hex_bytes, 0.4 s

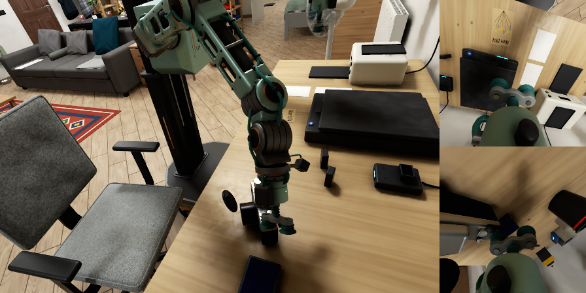R 52 450 283, -3 82 -58, 76 -35 -54, 40. L 301 237 888, 0 100 0, 39 0 92, 40. Camera 537, -9 61 79, 99 15 0

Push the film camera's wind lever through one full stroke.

8DC8747B06BA90958E000800800800800800800000
